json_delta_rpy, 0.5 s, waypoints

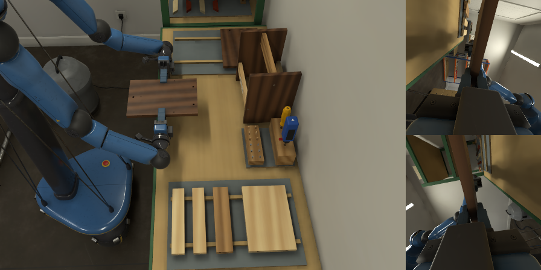R 489 -75 128, 1 100 0, 1 0 -100, 21. L 492 98 128, -1 -100 0, -1 0 100, 16. Base. Camera 614 -1041 1278, 3 59 -80, 100 -4 0

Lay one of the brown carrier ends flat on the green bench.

{"right": {"position": {"x": -0.4, "y": 0.0, "z": -0.3}, "rotation": {"roll": 0.0, "pitch": 0.2, "yaw": 0.0}, "grip": 0.00}, "left": {"position": {"x": -0.9, "y": -0.6, "z": 2.3}, "rotation": {"roll": -1.1, "pitch": 0.0, "yaw": 0.0}, "grip": 0.00}, "base": {"forward": -0.2, "left": -0.2, "turn_left": 0.0}}
